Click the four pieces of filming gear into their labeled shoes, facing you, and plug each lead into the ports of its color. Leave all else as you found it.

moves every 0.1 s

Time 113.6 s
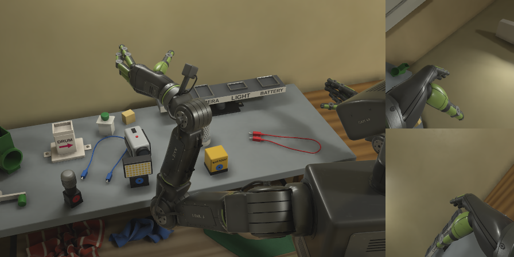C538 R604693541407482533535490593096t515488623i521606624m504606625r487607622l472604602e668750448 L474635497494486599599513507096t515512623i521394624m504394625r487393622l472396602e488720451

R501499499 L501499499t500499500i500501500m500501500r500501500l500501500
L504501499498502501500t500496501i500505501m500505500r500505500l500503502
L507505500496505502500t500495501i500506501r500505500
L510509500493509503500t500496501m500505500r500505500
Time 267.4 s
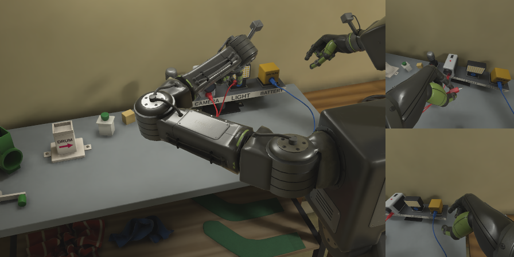C538 R594682570434575494489499599021t515521624i515572625m506544574r490540566l478539560e681683504 L531680541538586533579489440003t515468625i516445626m506455564r490458557l478458552e482649453

R475520458501496499500 L466479506498482495500
R474521457501496498500 L461487507498482495500
R474521457501496498500 L458495509498483496500
R475520458501496499500 L456501509498483496500
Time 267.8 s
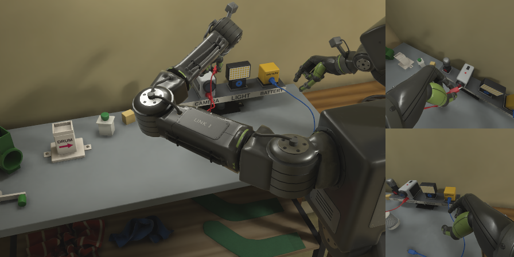C538 R583692552436576492484497599021t515521624i515572625m506544574r490540566l478539560e680691500 L515674545534585540591481463003t516468625i516445626m506455565r490457558l478458553e482647453

R476521458501496499500 L458508507498482496500
R475521458501496499500e489515490 L462513505498482496500e500502500
R474524461501497499500 L469520502498483496500
R472527466501497499500 L475527500498482496500
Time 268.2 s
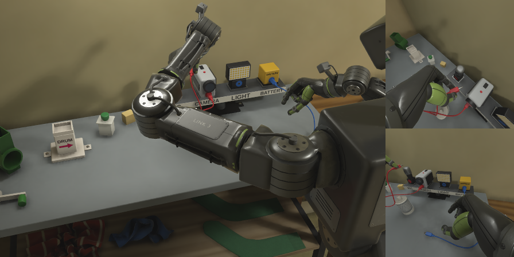C538 R572702534438578490479496598021t515521624i515572625m506544574r490540566l478539560e675698495 L498680548529584546596474488003t517468625i516445626m506455565r490457558l478458553e481648453

R471533473 L481535497498482496500
R471534482500499500500 L486539495498483496500
R475530489500499500500 L489541493498483496500
R482522494 L491540495498484496500e505514504
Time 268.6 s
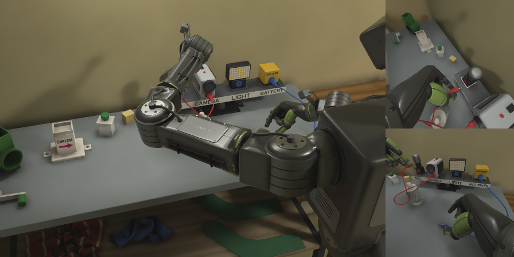C538 R560716526439578488476496597021t515521624i515572625m506544574r490540566l478539560e666706489 L491697547522584549594468514003t517468625i516445626m506455565r490457558l478458553e483656453

R492511497 L493530503499489497500
L495518511500495499500
L498507509500498500500
R501499500
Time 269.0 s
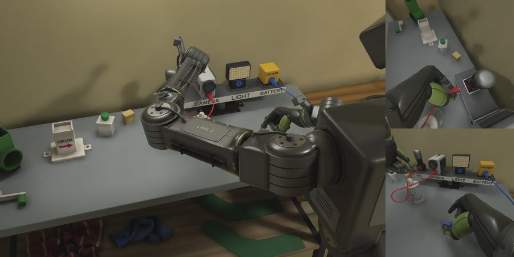C538 R557719525439578488476496597021t515521624i515572625m506544574r490540566l478539560e664707488 L488706550519584551591465524003t517468625i516445626m506455565r490457558l478458553e486659456

hold
hold
hold
hold
R502499500 L502498500
